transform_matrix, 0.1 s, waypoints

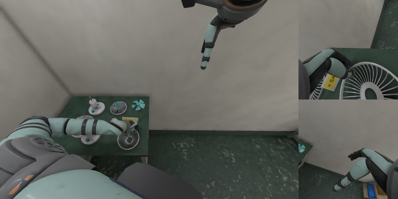R 405 -3 531, 0 0 -100, 100 0 0, 81, tips 13 -10 103, 18 89 104, 3 90 105. L 337 243 36, 0 0 -100, -98 19 0, 6, tips 13 -29 104, 18 -48 105, 3 -46 105. Base. Camera 89 32 665, 62 26 -74, 38 -93 -2
right matrix: -0.001 1.000 -0.004 0.405 1.000 0.001 0.002 -0.003 0.002 -0.004 -1.000 0.531; gripper: 0.081; thumb: 0.013 -0.010 0.103; index: 0.018 0.089 0.104; middle: 0.003 0.090 0.105
left matrix: -0.188 -0.982 -0.001 0.337 -0.982 0.188 0.000 0.243 0.000 0.001 -1.000 0.036; gripper: 0.006; thumb: 0.013 -0.029 0.104; index: 0.018 -0.048 0.105; middle: 0.003 -0.046 0.105
base: 0.000 0.000 0.000

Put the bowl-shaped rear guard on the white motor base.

right matrix: 0.000 1.000 -0.002 0.406 1.000 0.000 -0.001 -0.002 -0.001 -0.002 -1.000 0.531
left matrix: -0.185 -0.983 -0.003 0.337 -0.983 0.185 -0.002 0.243 0.002 0.002 -1.000 0.036; gripper: 0.000; thumb: 0.013 -0.032 0.104; index: 0.018 -0.043 0.105; middle: 0.003 -0.042 0.105
